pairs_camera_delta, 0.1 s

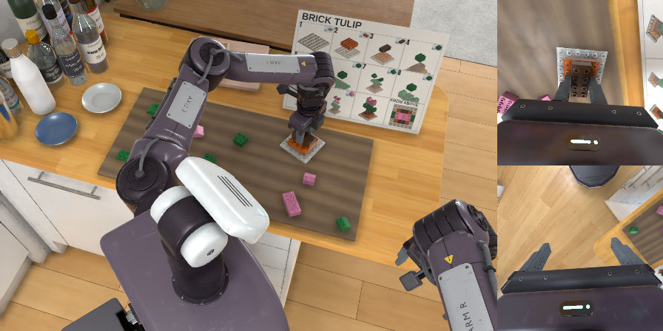R 320 219 873, 0 54 84, -56 -70 45, 110. L 159 -86 1380, -1 54 84, 66 -63 41, 30. Base. Camera 1176, 0 -54 -84

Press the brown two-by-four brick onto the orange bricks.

R: position x=+0 y=+0 z=+0 | L: position x=-2 y=+2 z=+3 grip=-11 | base forward=+0 left=+0 turn_left=+0.0
